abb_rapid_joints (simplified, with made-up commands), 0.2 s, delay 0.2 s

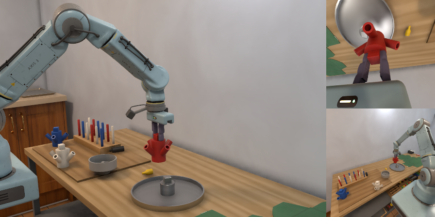R joints 39 42 26 95 -38 58 -19, 566 -203 196, 0 0 -100, 0 100 0, 23. Torso joints 582. Base. Camera -105 -1153 521, 58 79 -20, 80 -60 -3
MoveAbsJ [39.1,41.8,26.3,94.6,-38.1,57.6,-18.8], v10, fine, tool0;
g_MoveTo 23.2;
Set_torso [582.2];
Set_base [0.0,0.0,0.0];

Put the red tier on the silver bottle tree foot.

MoveAbsJ [43.6,48.2,25.8,83.5,-40.7,63.1,-28.1], v300, fine, tool0;
g_MoveTo 0.0;
